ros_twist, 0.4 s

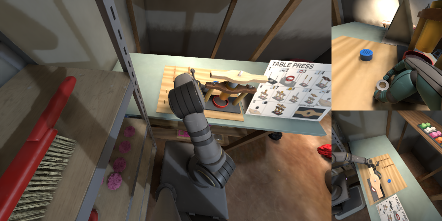R 540 -20 821, 54 -15 -83, -27 -96 0, 17, tips 14 18 105, 13 58 106, 5 37 62. Base. Camera 7 168 1393, 51 6 -86, 12 -99 0

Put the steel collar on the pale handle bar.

twist: {linear: {x: 0.000, y: 0.000, z: 0.000}, angular: {x: 0.00, y: 0.00, z: 0.00}}
gripper: {position: 0.000}
thumb: {thumb_x: 0.000, thumb_y: 0.009, thumb_z: -0.003}
index: {index_x: 0.000, index_y: -0.013, index_z: -0.003}
middle: {middle_x: 0.000, middle_y: 0.000, middle_z: 0.000}
cmd_vel: {linear: {x: 0.000, y: 0.000}, angular: {z: 0.000}}
